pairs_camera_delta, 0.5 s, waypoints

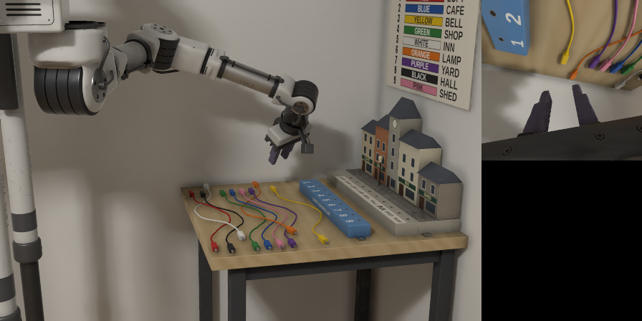R 100 -10 1660, -21 62 76, -79 35 -51, 32. Base. Camera 517, 0 -97 -25

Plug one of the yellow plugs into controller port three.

position x=-16 y=+53 z=+39 rotation rx=+10.8 ry=+18.2 rz=+22.6
